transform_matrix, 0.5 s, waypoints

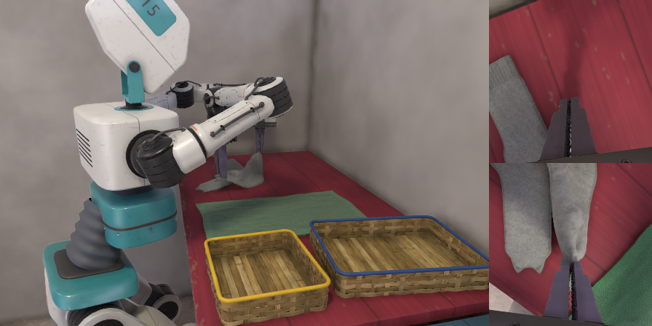R 361 43 80, 7 1 -100, 17 -99 0, 5. L 648 219 74, 11 17 -98, 83 -55 0, 3. Base. Camera -214 -953 474, 53 79 -30, 83 -56 0
right matrix: 0.984 0.166 0.065 0.361 0.166 -0.986 0.011 0.043 0.066 0.000 -0.998 0.080; gripper: 0.005
left matrix: 0.539 0.834 0.114 0.648 0.816 -0.551 0.174 0.219 0.208 -0.001 -0.978 0.074; gripper: 0.003
base: 0.000 0.000 0.000

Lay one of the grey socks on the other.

right matrix: 0.959 0.266 0.094 0.366 0.265 -0.964 0.028 0.089 0.098 -0.002 -0.995 0.081; gripper: 0.007
left matrix: 0.322 0.945 0.065 0.614 0.924 -0.328 0.196 0.321 0.207 -0.003 -0.978 0.084; gripper: 0.000
